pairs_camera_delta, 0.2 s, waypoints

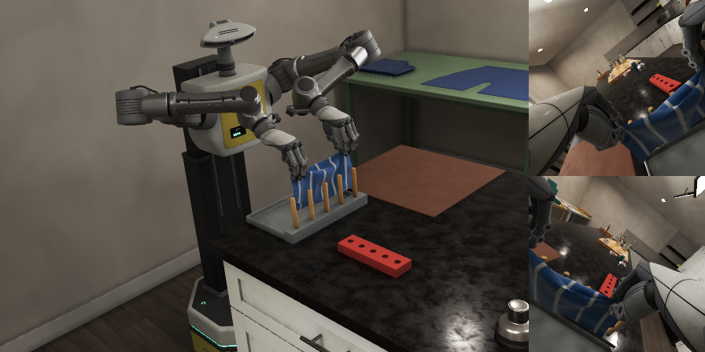R 97 -5 1758, 31 94 16, 60 -6 -80, 1, tips 18 44 134, 24 61 135, 7 62 136, -11 57 131. L 243 -75 1872, 31 94 17, -60 5 80, 0, tips 18 -44 132, 24 -60 135, 7 -61 134, -11 -57 131. Base. Camera 1791, -11 -91 -40

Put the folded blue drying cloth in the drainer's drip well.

R: position x=-19 y=+14 z=-26 rotation rx=-1.4 ry=+0.7 rz=-1.3 grip=-1 thumb thumb_x=+0 thumb_y=+6 thumb_z=-2 index index_x=+0 index_y=-5 index_z=-2 middle middle_x=+0 middle_y=-4 middle_z=-2 ring ring_x=+0 ring_y=-1 ring_z=+0 | L: position x=-18 y=+13 z=-25 rotation rx=-1.9 ry=+1.2 rz=-1.1 thumb thumb_x=+0 thumb_y=-3 thumb_z=-1 index index_x=+0 index_y=+2 index_z=-1 middle middle_x=+0 middle_y=+0 middle_z=+0 ring ring_x=+0 ring_y=+0 ring_z=+0 | base forward=+0 left=+0 turn_left=+0.0
